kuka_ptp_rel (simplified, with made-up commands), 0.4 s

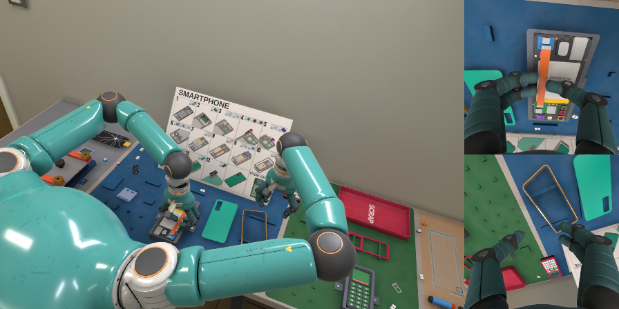R joints 122 88 -84 105 107 -90 -41, 498 -307 129, 1 2 -100, 11 99 2, 56, tips 0 -37 145, 12 36 147, -12 36 147. L joints 122 29 -80 110 94 -84 29, 354 -73 33, 1 0 -100, -21 98 -1, 10, tips 0 14 129, 12 -13 131, -12 -13 130. Torso joints 377. Base. Camera -165 -487 881, 68 35 -65, 52 -85 9

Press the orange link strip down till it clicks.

R: GRIP(56.1)
L: PTP_REL {A1 0.16, A2 0.06, A3 0.18, A4 0.00, A5 0.23, A6 -0.15, A7 -0.01}
L: GRIP(12.9)
L: SET_thumb({thumb_x 0.0, thumb_y 0.1, thumb_z 0.2})
